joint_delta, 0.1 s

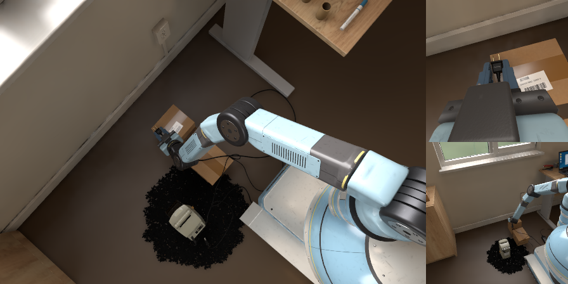R joints -5 116 28 58 16 -52 -32, 858 213 211, 78 -7 -62, -9 -100 0, 24. Camera 538 281 1764, 7 -12 -99, -76 -65 2

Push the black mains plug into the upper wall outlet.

R500500500500500500500476
